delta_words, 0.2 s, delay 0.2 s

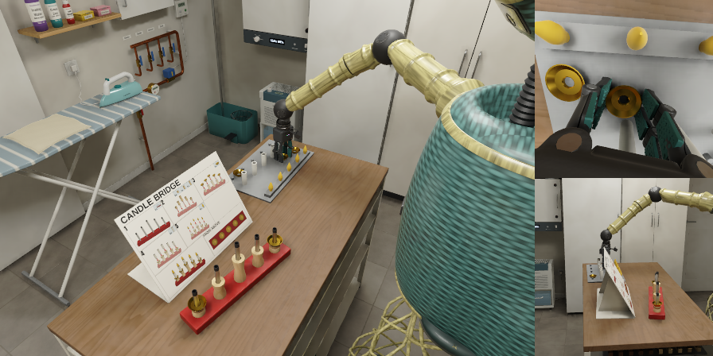R 62 918 1406, 1 100 0, -69 1 -73, 48. Base. Camera 947, -1 60 80, 100 1 0

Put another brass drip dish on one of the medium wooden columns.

R left 1 up 62 near 1 close 10
